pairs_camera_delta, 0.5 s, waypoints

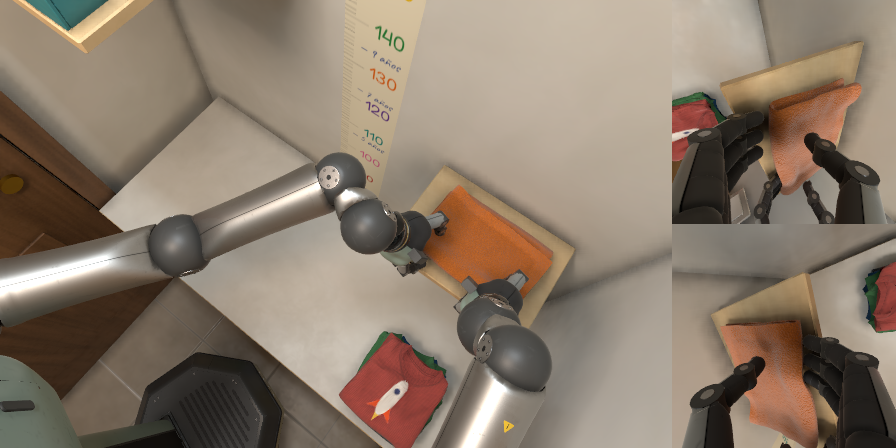R 279 124 756, 37 -3 93, -67 68 29, 44, tips 0 -31 145, 23 30 147, 0 30 147, -23 30 147. L 163 34 784, 51 13 85, 68 -67 -30, 47, tips 0 33 145, 23 -31 147, 0 -31 147, -23 -31 147. Base. Camera 1176, 1 -35 -94

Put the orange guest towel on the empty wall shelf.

R: position x=-2 y=+1 z=-1 grip=+31 thumb thumb_x=+0 thumb_y=-16 thumb_z=+0 index index_x=+0 index_y=+16 index_z=+0 middle middle_x=+0 middle_y=+16 middle_z=+0 ring ring_x=+0 ring_y=+16 ring_z=+0 | L: position x=-1 y=+1 z=-2 grip=+28 thumb thumb_x=+0 thumb_y=+14 thumb_z=+0 index index_x=+0 index_y=-14 index_z=+0 middle middle_x=+0 middle_y=-14 middle_z=+0 ring ring_x=+0 ring_y=-14 ring_z=+0 | base forward=+0 left=+0 turn_left=+0.0
